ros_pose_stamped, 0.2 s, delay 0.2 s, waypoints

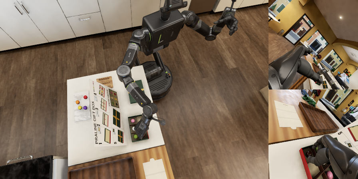R 661 -520 896, 11 -1 -99, 44 -90 6, 19, tips 15 24 125, 15 71 126, 6 44 71, -10 41 63, -22 40 55. L 358 225 1232, 9 -99 5, -96 -10 -25, 96, tips 15 12 123, 21 -106 124, 4 -106 125, -13 -107 122, -28 -104 102. Base. Camera 797 -617 1940, -40 17 -90, 46 89 -4
right_pose: {position: {x: 0.6607, y: -0.5201, z: 0.8963}, orientation: {x: 0.972, y: 0.227, z: 0.053, w: 0.018}}
right_gripper: {position: 0.0185}
right_thumb: {thumb_x: 0.0147, thumb_y: 0.0237, thumb_z: 0.1247}
right_index: {index_x: 0.0151, index_y: 0.0706, index_z: 0.1259}
right_middle: {middle_x: 0.0061, middle_y: 0.0439, middle_z: 0.0710}
right_ring: {ring_x: -0.0098, ring_y: 0.0411, ring_z: 0.0628}
right_little: {little_x: -0.0218, little_y: 0.0400, little_z: 0.0553}
left_pose: {position: {x: 0.3584, y: 0.2252, z: 1.2317}, orientation: {x: 0.445, y: -0.524, z: 0.593, w: 0.420}}
left_gripper: {position: 0.0960}
left_thumb: {thumb_x: 0.0150, thumb_y: 0.0120, thumb_z: 0.1231}
left_index: {index_x: 0.0211, index_y: -0.1057, index_z: 0.1242}
left_middle: {middle_x: 0.0040, middle_y: -0.1062, middle_z: 0.1253}
left_ring: {ring_x: -0.0126, ring_y: -0.1069, ring_z: 0.1215}
left_little: {little_x: -0.0281, little_y: -0.1044, little_z: 0.1022}
base: {forward: 0.0000, left: 0.0000, turn_left: 0.000}

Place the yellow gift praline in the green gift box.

right_pose: {position: {x: 0.6500, y: -0.5472, z: 0.9810}, orientation: {x: 0.956, y: 0.242, z: 0.130, w: 0.107}}
right_gripper: {position: 0.0192}
right_thumb: {thumb_x: 0.0148, thumb_y: 0.0240, thumb_z: 0.1248}
right_index: {index_x: 0.0150, index_y: 0.0699, index_z: 0.1259}
right_middle: {middle_x: 0.0058, middle_y: 0.0438, middle_z: 0.0736}
right_ring: {ring_x: -0.0098, ring_y: 0.0411, ring_z: 0.0648}
right_little: {little_x: -0.0217, little_y: 0.0395, little_z: 0.0585}
left_pose: {position: {x: 0.3587, y: 0.2254, z: 1.2316}, orientation: {x: 0.442, y: -0.524, z: 0.594, w: 0.420}}
base: {forward: 0.0003, left: 0.0004, turn_left: 0.000}
